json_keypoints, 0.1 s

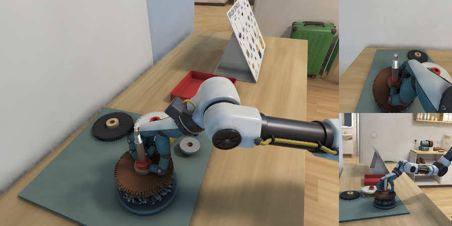R 574 -354 865, 36 43 -83, 77 -64 0, 22, tips 16 21 107, 17 71 108, 6 44 74, -10 40 66, -21 39 59. Base. Camera 484 -56 1250, 6 -78 -62, -100 -2 -6
{"arm": {"points": [530.8, -406.2, 963.6, 558.1, -340.8, 864.5, 590.4, -367.7, 864.6], "thumb": [15.9, 20.6, 106.6], "index": [16.6, 71.5, 108.0], "middle": [6.1, 43.7, 74.2], "ring": [-10.2, 40.2, 65.8], "little": [-21.3, 39.4, 59.2]}, "base": [0.0, 0.0, 0.000]}

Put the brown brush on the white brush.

{"arm": {"points": [530.5, -406.3, 963.4, 563.7, -345.7, 864.3, 584.6, -363.2, 864.3], "thumb": [16.5, 24.8, 105.7], "index": [17.2, 65.6, 106.1], "middle": [6.1, 43.9, 73.6], "ring": [-10.2, 40.1, 65.5], "little": [-21.1, 39.4, 58.2]}, "base": [-0.1, 0.0, 0.000]}
